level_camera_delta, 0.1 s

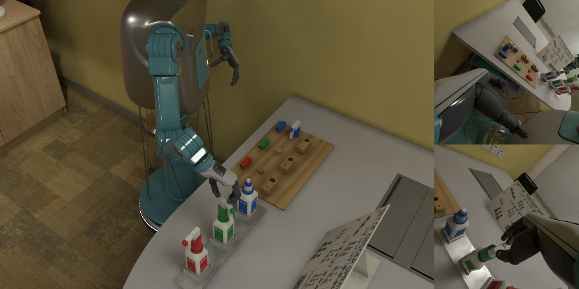R 14 1027 855, -1 100 -1, 95 0 -32, 23, tips 15 28 124, 21 66 126, 4 66 125. L 18 1097 1598, -46 22 -86, -77 -58 27, 96, tips 15 12 123, 21 -106 124, 4 -106 125. Base. Camera 1281, -1 69 72, 100 1 0

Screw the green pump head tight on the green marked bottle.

R499501500501449500501t500499500i500500500m500500500 L500500499 B500500500
